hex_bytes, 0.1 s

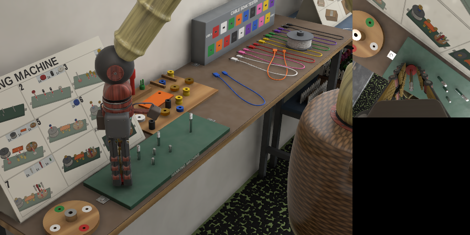R -127 725 983, 1 100 1, -1 -1 100, 31. Base. Camera 761, 0 51 86, 100 0 0

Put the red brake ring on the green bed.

7FA8018008057EE7FFAF0800800800
